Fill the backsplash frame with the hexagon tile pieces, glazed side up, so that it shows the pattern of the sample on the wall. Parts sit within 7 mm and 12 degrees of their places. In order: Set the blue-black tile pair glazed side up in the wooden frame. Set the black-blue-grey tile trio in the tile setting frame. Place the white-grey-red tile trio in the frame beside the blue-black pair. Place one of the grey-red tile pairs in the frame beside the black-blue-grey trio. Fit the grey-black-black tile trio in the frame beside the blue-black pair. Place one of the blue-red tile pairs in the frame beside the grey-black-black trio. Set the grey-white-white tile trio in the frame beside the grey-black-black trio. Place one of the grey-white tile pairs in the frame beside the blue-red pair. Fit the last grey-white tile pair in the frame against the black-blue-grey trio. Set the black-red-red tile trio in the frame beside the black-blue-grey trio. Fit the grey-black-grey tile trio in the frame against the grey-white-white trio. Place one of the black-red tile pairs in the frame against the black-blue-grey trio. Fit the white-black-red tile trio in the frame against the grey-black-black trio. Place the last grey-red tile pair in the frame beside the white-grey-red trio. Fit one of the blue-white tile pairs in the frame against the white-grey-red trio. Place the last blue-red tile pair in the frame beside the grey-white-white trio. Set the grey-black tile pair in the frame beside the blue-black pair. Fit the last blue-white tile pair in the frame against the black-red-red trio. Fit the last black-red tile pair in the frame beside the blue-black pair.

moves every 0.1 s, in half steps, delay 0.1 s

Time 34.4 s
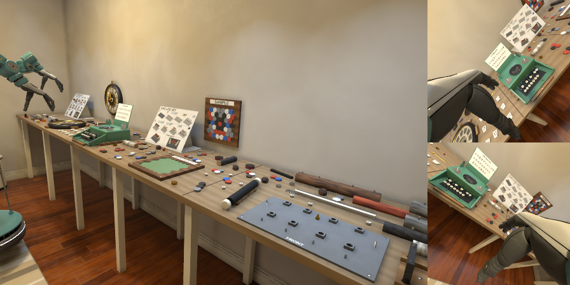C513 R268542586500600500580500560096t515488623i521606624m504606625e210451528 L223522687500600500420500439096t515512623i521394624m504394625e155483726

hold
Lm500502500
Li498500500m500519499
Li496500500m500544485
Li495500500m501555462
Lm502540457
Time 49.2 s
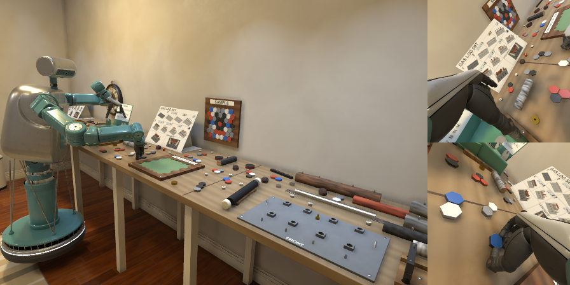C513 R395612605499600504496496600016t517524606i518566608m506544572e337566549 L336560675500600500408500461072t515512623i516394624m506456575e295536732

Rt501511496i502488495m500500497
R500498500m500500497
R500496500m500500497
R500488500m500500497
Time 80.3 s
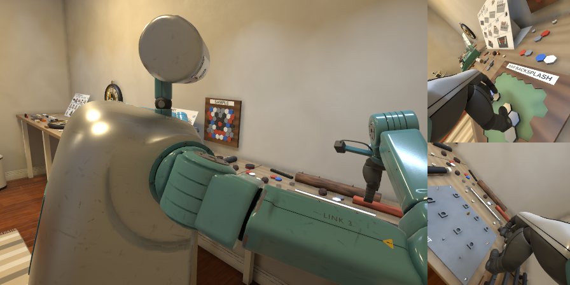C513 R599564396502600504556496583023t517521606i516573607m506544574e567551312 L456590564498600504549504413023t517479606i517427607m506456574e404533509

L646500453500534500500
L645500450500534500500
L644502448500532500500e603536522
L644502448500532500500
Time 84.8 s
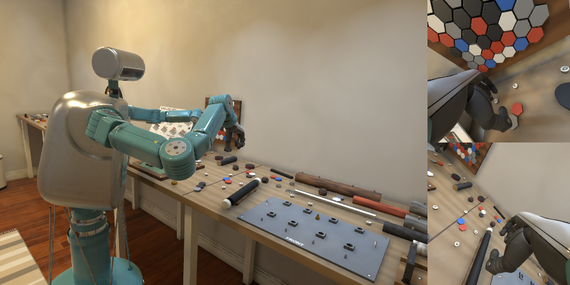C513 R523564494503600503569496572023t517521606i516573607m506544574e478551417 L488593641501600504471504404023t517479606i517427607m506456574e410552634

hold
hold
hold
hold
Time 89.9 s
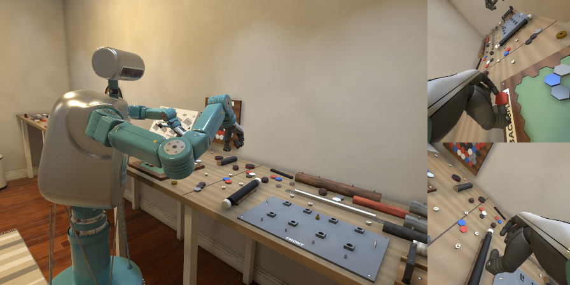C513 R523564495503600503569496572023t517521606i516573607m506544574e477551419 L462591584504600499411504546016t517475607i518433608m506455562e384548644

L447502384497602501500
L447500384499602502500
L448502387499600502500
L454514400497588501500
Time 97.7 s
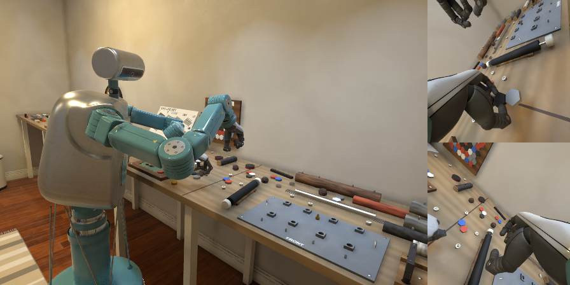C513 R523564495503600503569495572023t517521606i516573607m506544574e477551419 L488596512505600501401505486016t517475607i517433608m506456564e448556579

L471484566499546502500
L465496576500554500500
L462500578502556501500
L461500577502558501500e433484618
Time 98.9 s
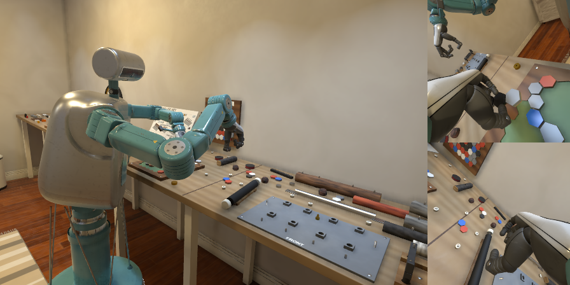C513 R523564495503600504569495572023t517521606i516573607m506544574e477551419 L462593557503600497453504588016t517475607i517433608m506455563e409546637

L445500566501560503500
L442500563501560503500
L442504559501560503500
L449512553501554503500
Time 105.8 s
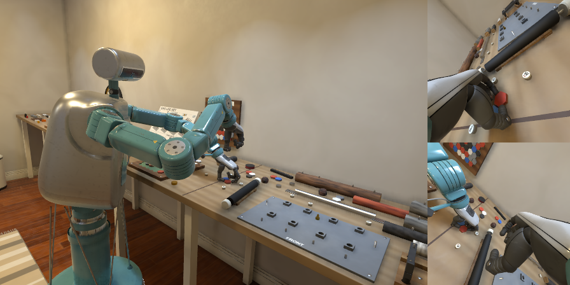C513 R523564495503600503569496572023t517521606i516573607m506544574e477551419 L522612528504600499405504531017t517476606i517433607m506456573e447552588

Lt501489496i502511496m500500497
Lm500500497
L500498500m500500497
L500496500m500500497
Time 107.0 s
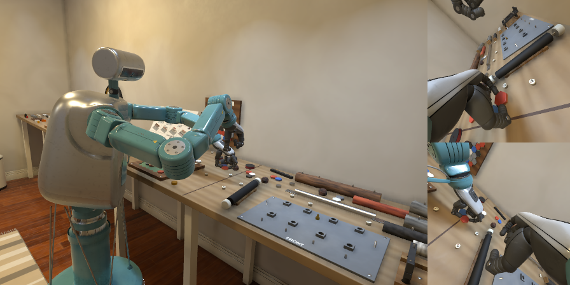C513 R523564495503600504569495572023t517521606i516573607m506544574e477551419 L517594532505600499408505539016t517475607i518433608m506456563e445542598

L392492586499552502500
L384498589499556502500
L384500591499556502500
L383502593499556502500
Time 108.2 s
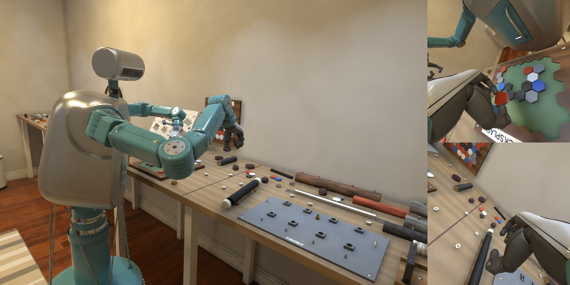C513 R523564495503600503569496572023t517521606i516573607m506544574e477551419 L445591587501600496501504600016t517475607i518433608m506456563e386543644

L440550547501528503500
L465560527501516503500
L485548511501508503500
L496528505
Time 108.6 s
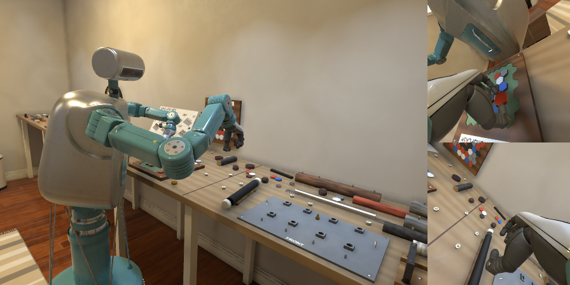C513 R523564495503600503569495572023t517521606i516573607m506544574e477551419 L432600597500600495523505597016t517475607i518433608m506456563e376544645

L499512502
hold
hold
hold
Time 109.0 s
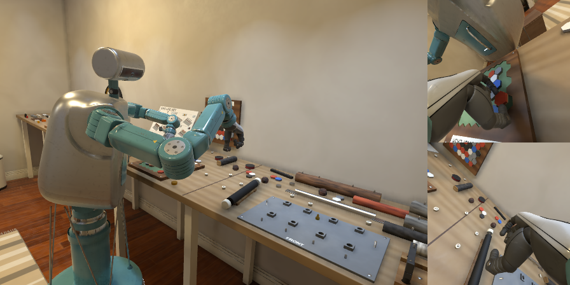C513 R523564495503600503569496572023t517521606i516573607m506544574e477551419 L431604598499600496524505597016t517475607i518433608m506456563e376545645

hold
L501502498501500503500
L501506498502500505500
L500510500501500507500
L500512500
L500510500501500503500
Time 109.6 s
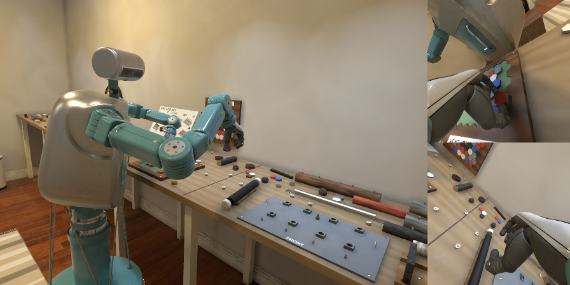C513 R523564495503600503569496572023t517521606i516573607m506544574e477551419 L431605598496600497524504597016t517475607i518433608m506456563e378545645

L500508500
L500506500
L500506500t501492497i501508497m500499500
L500504500t500497499i500503499
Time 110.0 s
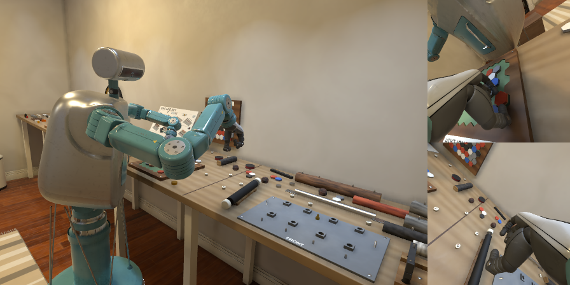C513 R523564495503600503569496572023t517521606i516573607m506544574e477551419 L431607598494600497524504597016t517475607i518433608m506456563e379546645

L500504500t500501500i500499500m500501500
Lt500502500m500501500
Lt499503500i500498500
Li500498500
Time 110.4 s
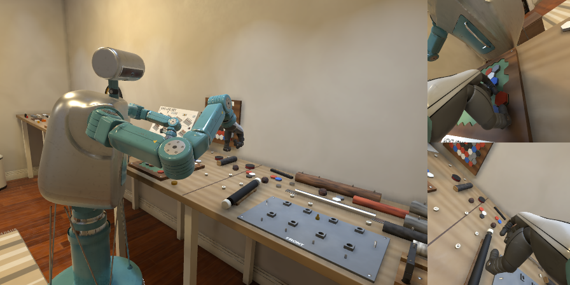C513 R523564495503600503569496572023t517521606i516573607m506544574e477551419 L431608598494600497524504597017t518476607i518431608m506456563e379546645

Lt499503500i499496500m500500501
L500498500m500500505
L500492500m500500506
L500480500m500500506
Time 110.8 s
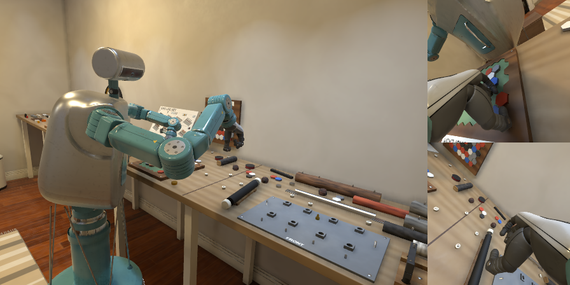C513 R523564495503600503569496572023t517521606i516573607m506544574e477551419 L431608598494600497524504597022t517479607i517428608m506456565e379546645

L500456500t500499500m500500506
L500432500499500497500m500500505
L500414500
L500408500500500496500e490470503
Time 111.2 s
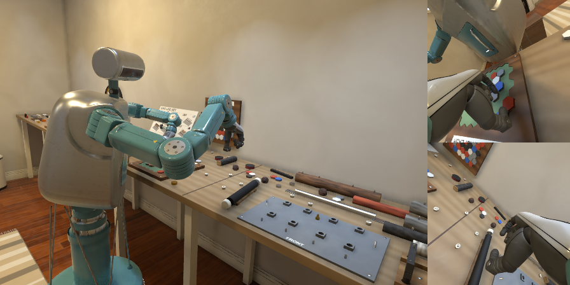C513 R523564495503600503569496572023t517521606i516573607m506544574e477551419 L431599598495600497524504597023t517479607i517427608m506457573e377544645

L499408502498500495500
L500408506497498497500
L494408526499490497500
L490412552501480498500
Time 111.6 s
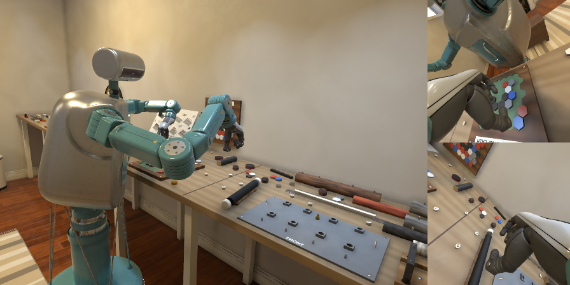C513 R523564495503600503569496572023t517521606i516573607m506544574e477551419 L431579598499600496524504597022t517479607i517427608m506456574e375539645

L480434587499466497500
L473458616499452497500
L464480634501438498500
L456492642501430496500
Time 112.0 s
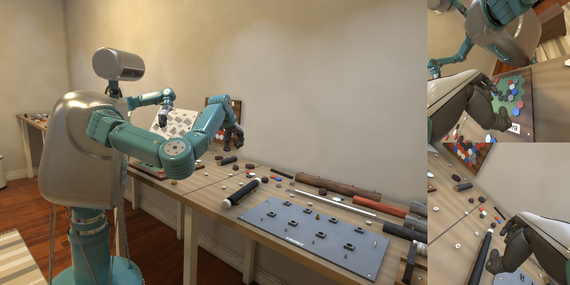C513 R523564495503600503569495572023t517521606i516573607m506544574e477551419 L428565615502600495500505600022t517479607i517427608m506456574e363536644

L449500643501424496500
L445502642503420497500e423502471
L444502639505416498500
L441502638505414498500
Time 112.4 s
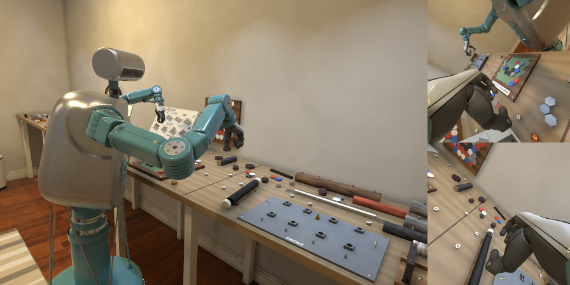C513 R523564495503600504569495572023t517521606i516573607m506544574e477551419 L417563645507600498448505585022t517479607i517427608m506456574e344535639

L435504636504412500500
L434502633504410500500
L433502630506406500500
L430502627508404501500e471498480
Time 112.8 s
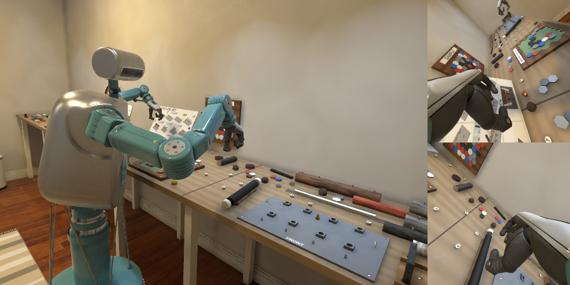C513 R523564495503600503569496572023t517521606i516573607m506544574e477551419 L404563674507600504407505537022t517479607i517427608m506456574e334535633

L426502626506404500500
L427502624506402502500
L426500621505400504500
L425500618505400504500
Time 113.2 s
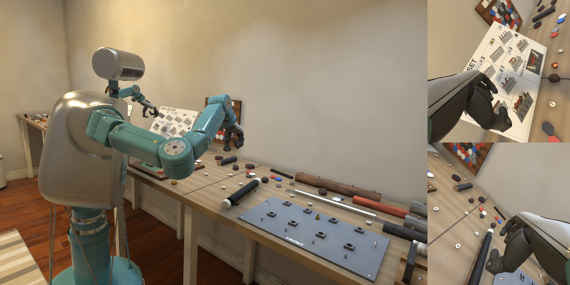C513 R523564495503600503569495572023t517521606i516573607m506544574e477551419 L388564700501600510405504468022t517479607i517427608m506456574e331533631

L427506613506404502500
L432516604507410505500
L445536584505426504500
L461560560505446504500
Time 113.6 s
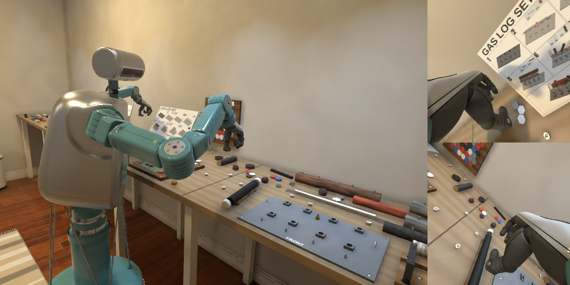C513 R523564495503600503569495572023t517521606i516573607m506544574e477551419 L371565724492599508448503415022t517479607i517427608m506456574e336529634

L479582537503468503500
L493592517503486503500
L500596506
L500594500
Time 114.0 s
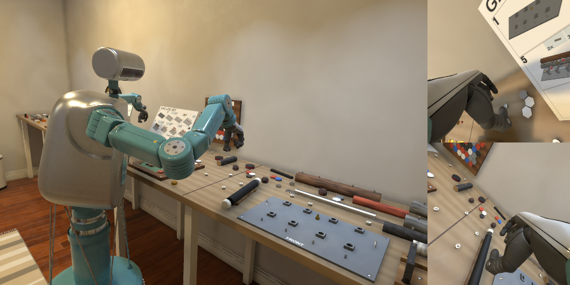C513 R523564495503600503569496572023t517521606i516573607m506544574e477551419 L365580732488599507473503404022t517479607i517427608m506456574e342531637

L500588500500500500500
L502578501
L502554501
L501530498
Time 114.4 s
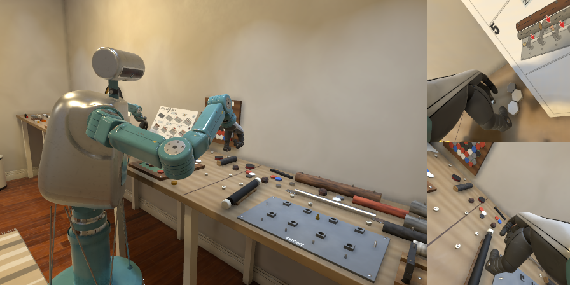C513 R523564495503600503569496572023t517521606i516573607m506544574e477551419 L365599732488599507473504404022t517479607i517427608m506456574e344535639

L498512499
hold
L502500501
hold
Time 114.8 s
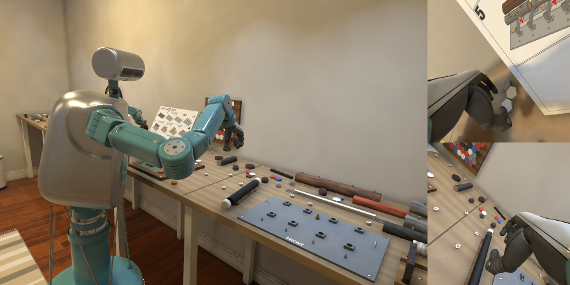C513 R523564495503600503569496572023t517521606i516573607m506544574e477551419 L365603732487599507473504404022t517479607i517427608m506456574e345536639

hold
L497512501
L495522502
L495530502
L495530502
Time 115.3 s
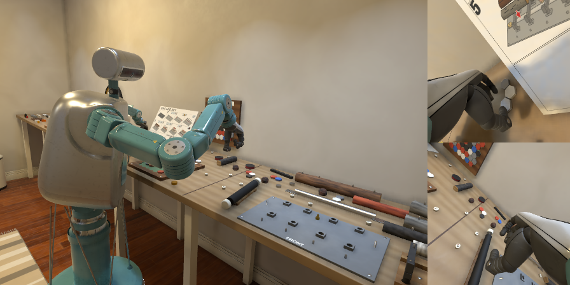C513 R523564495503600503569496572023t517521606i516573607m506544574e477551419 L365605733488599507473504404022t517479607i517427608m506456574e347536640

L497528501
L499520502t500497500i500503500
L500512500t501495500i501505500
L500506500i501505500
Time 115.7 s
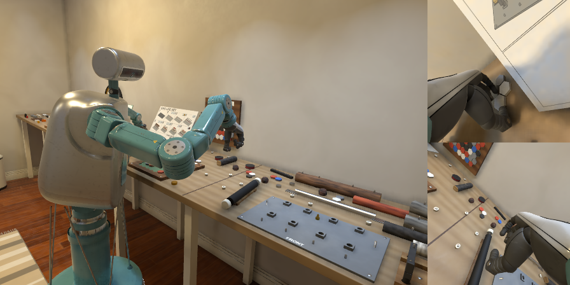C513 R523564495503600503569496572023t517521606i516573607m506544574e477551419 L364611733488599507473504404021t517478607i517428608m506456574e349538641

L500504500500502500500t500502500i501505500
Lt500501499i500502499
Lt500496498i501505498m500500498
Lt500490497i501508497m500500497
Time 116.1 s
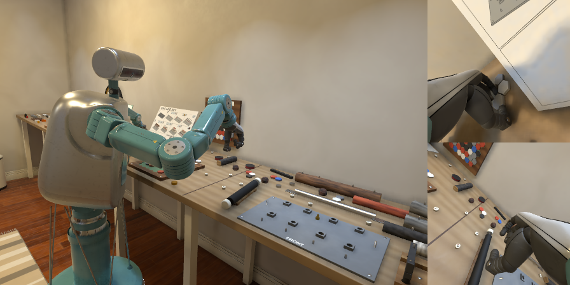C513 R523564495503600503569496572023t517521606i516573607m506544574e477551419 L364612733488599507472504404018t517477607i518433608m506456574e350539641

Lt500490497i501508497m500500497
L500500500t501489496i501510496m500500497
Li502511496m500500497
L500498500t501489496m500500497
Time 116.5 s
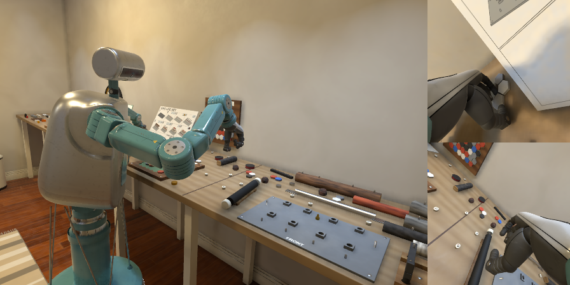C513 R523564495503600503569496572023t517521606i516573607m506544574e477551419 L364612733488599507472504404016t517475606i517433608m506456570e350539641

L500496500m500500497
L500488500
L500478500m500500497
L499452497500498500500
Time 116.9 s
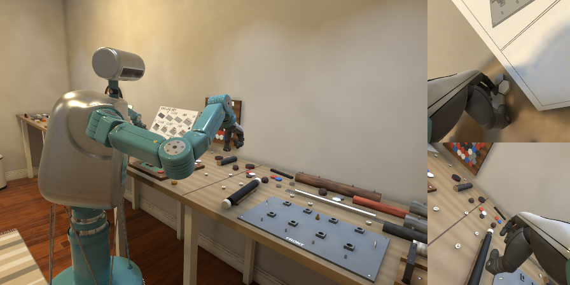C513 R523564495503600503569496572023t517521606i516573607m506544574e477551419 L364611733488599507472504404016t517475607i518433608m506456567e349538641

L496430494500494500500
L490426481500480500500m500499498e456472480
L484436465500466500500
L478460448500448500500
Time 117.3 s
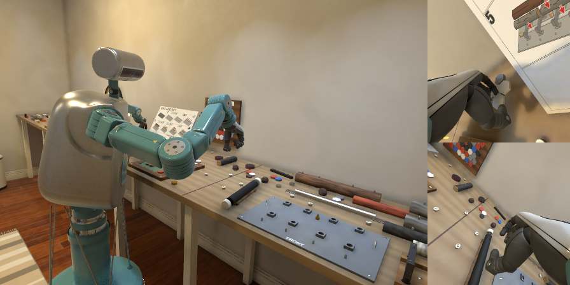C513 R523564495503600503569496572023t517521606i516573607m506544574e477551419 L363598731487599506479503402016t517475607i518433608m506456564e342534638

L474482431500436500500
L481494413501428498500
L489498399501426498500
L505502390500432500500
